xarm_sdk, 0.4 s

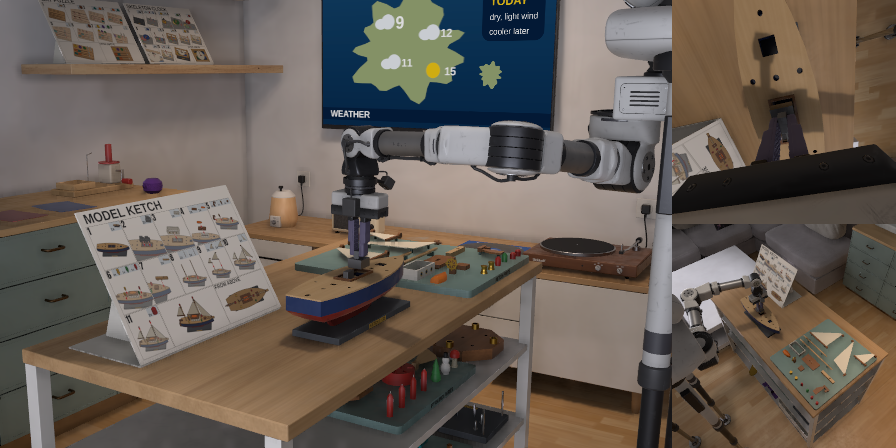R 693 268 152, 1 0 -100, -100 -2 -1, 12. Base. Camera -153 1639 521, 54 -82 -19, -84 -55 0
arm.set_servo_cartesian([693.0, 268.1, 152.0, -179.2, 0.0, -88.6])
arm.set_gripper_position(89)
base.move(0.0, 0.0, 0.0)

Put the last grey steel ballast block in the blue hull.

arm.set_servo_cartesian([693.2, 268.3, 141.9, -180.3, -0.2, -88.6])
arm.set_gripper_position(0)
base.move(0.2, -0.2, 0.0)
